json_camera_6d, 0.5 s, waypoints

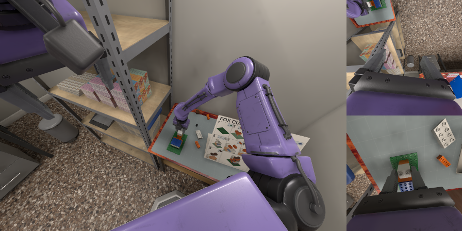R 49 102 781, 0 62 78, 92 31 -25, 38. L -168 -39 205, -22 45 87, -69 56 -46, 94. Base. Camera 755, 0 -63 -78
{"right": {"position": [0.049, 0.102, 0.781], "rotation": [0.402, -0.718, 0.569, 0.916, 0.312, -0.252], "gripper": 0.038}, "left": {"position": [-0.168, -0.039, 0.205], "rotation": [0.693, 0.697, -0.183, -0.686, 0.560, -0.465], "gripper": 0.094}, "base": [0.000, 0.000, 0.000]}

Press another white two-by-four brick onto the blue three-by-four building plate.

{"right": {"position": [0.049, 0.102, 0.779], "rotation": [0.402, -0.718, 0.568, 0.916, 0.313, -0.251], "gripper": 0.038}, "left": {"position": [-0.168, -0.038, 0.204], "rotation": [0.693, 0.697, -0.182, -0.686, 0.560, -0.465], "gripper": 0.094}, "base": [0.000, 0.000, 0.000]}
